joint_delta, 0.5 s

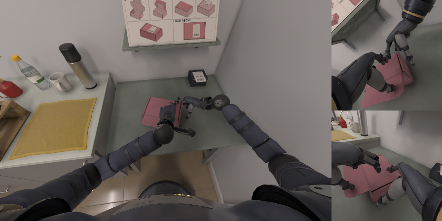R joints 22 36 -32 97 71 -50 2, 523 -108 105, -12 52 -85, 88 45 15, 96, tips 15 -12 123, 23 104 125, 6 106 125, -10 40 66, -21 39 60. L joints 23 11 -62 111 -22 -77 56, 480 -54 120, 36 -7 -93, -91 17 -37, 77, tips 14 -1 125, 24 -93 125, 6 -93 125, -10 -40 66, -21 -39 59. Torso joints 770. Base. Head -3 54. Camera 123 -4 672, 59 -3 -81, -5 -100 0

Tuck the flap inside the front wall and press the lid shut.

R454490515511361592563500t500500500i500501500m499500500r500500500l500500500 L500500500500499500501502t501501500i500501500m500501500r500500499l500500500 B500500500 E499500
